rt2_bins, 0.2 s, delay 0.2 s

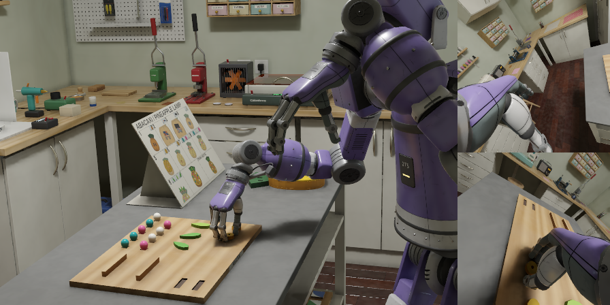R 349 -348 891, 0 0 -100, 88 47 0, 36, tips 15 21 125, 24 73 126, 7 73 126, -10 40 66. L 427 234 1281, 0 0 -100, -100 0 0, 96, tips 15 12 123, 21 -106 124, 4 -106 125, -13 -107 122. Base. Camera 954 1235 1569, -35 -90 -26, -93 37 -4

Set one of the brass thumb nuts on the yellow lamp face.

0 128 128 128 128 128 128 206 128 130 128 128 125 128 128 125 128 128 128 128 128 128 128 128 128 128 0 128 128 128 128 128 128 128 128 128 128 128 128 128 128 128
